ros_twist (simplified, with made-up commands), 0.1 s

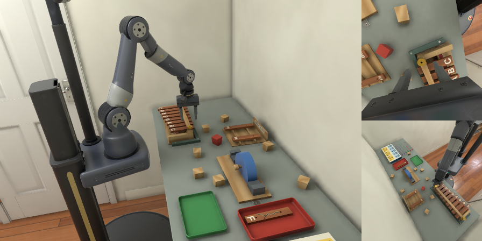R 434 78 137, -1 0 -100, -95 31 1, 59. Base. Camera -17 -1040 737, 30 84 -45, 92 -38 -9

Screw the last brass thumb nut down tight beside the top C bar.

twist: {linear: {x: -0.046, y: -0.010, z: 0.188}, angular: {x: 0.00, y: 0.00, z: 0.00}}
gripper: {position: 0.059}
cmd_vel: {linear: {x: 0.000, y: 0.000}, angular: {z: 0.00}}
